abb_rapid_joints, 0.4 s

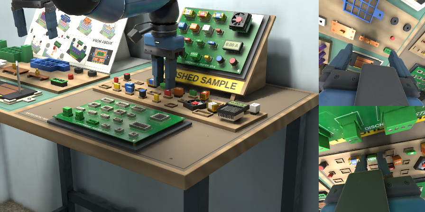R joints -3 30 59 0 -89 12, 610 -188 851, 0 0 -100, -15 -99 0, 29. L joints -5 16 101 0 -111 13, 532 174 956, 9 -1 -100, 14 -99 2, 94. Torso joints 747. Base. Camera -413 -874 1217, 78 53 -33, 56 -83 -2
T_ROB_R: MoveAbsJ [-2.9,30.0,59.3,0.2,-89.4,11.6], vmax, fine, tool0;
T_ROB_R: g_MoveTo 28.8;
T_ROB_L: MoveAbsJ [-5.3,15.6,100.7,-0.1,-111.3,13.3], vmax, fine, tool0;
T_ROB_L: g_MoveTo 94.0;
Set_torso [746.6];
Set_base [0.0,0.0,0.0];

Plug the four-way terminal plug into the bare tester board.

T_ROB_R: MoveAbsJ [-2.9,30.0,59.3,0.2,-89.3,11.6], vmax, fine, tool0;
T_ROB_R: g_MoveTo 0.0;
Set_base [-0.1,-0.1,0.0];
